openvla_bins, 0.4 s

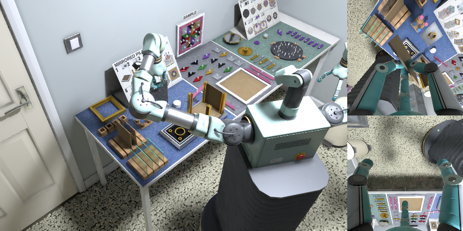R 822 -142 1612, 0 69 73, -98 15 -15, 142, tips 0 -82 147, 71 41 147, -71 41 147. L -82 -141 1478, -1 67 74, -49 -65 58, 0, tips 0 11 146, 6 -4 145, -5 -4 146. Base. Camera 1329, 1 -68 -73

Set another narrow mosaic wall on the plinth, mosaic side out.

128 128 128 128 128 128 255 128 128 128 128 128 128 128 128 128 194 102 145 130 195 199 11 128 128 128 128 128 128 128 128 128 128 128 128
